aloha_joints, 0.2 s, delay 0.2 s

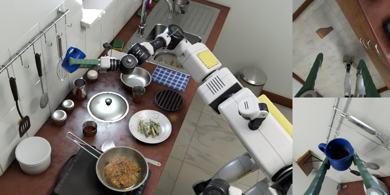R joints -7 118 56 101 -19 -43 -14, 813 -514 1308, 97 -22 8, -8 -62 -78, 71. L joints 169 31 -120 96 -84 38 146, 579 291 1032, -5 0 -100, 0 -100 0, 124. Torso joints 292. Camera 1079 616 2298, -36 -61 -71, -91 40 12
[2.954, 0.546, -2.094, 1.675, -1.461, 0.655, 2.555, 1.00, -0.125, 2.053, 0.982, 1.765, -0.339, -0.743, -0.238, 0.58, 0.292]

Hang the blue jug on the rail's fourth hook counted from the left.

[2.955, 0.547, -2.094, 1.676, -1.461, 0.655, 2.556, 1.00, -0.136, 2.073, 0.977, 1.690, -0.313, -0.707, -0.267, 0.50, 0.292]
